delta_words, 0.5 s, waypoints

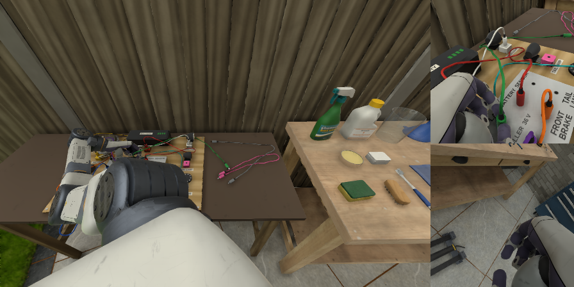R 538 356 -304, 0 100 0, 85 0 52, 6, tips 18 32 106, 18 62 108, 7 44 74, -10 40 66, -22 39 59. L -364 583 498, 46 84 -29, -62 7 -78, 2, tips 18 -35 107, 18 -58 108, 6 -45 63, -10 -43 56, -22 -41 51. Base. Head 58 43. Camera 1448, 0 69 73, 100 0 0

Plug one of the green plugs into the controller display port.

R away 1 open 1t500500500i500500500m500500500r500500500l500500500 L down 11 away 1 ccw 7 tipright 1 close 2t504471478i507527478m500500500r500500500l501501501 B500500500 E499500
